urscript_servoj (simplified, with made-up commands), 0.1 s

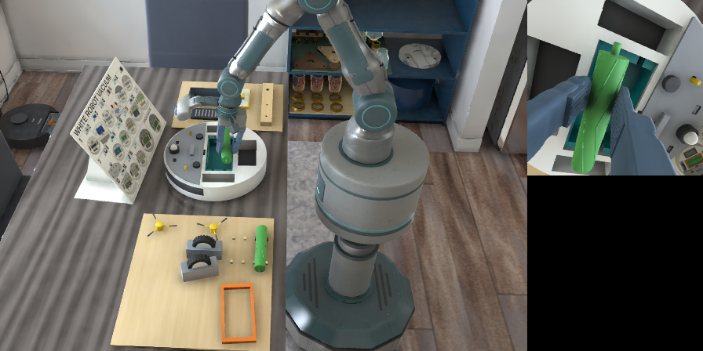R joints 2 24 126 7 23 76, 473 -4 870, 14 4 -99, 98 11 15, 28. Torso joints 129. Base. Camera 338 1475 2103, 0 -74 -67, -100 -2 2
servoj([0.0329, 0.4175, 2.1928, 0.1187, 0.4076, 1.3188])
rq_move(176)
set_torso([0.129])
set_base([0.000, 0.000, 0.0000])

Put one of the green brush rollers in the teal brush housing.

servoj([0.0391, 0.4396, 2.1883, 0.0679, 0.3881, 1.4351])
rq_move(204)
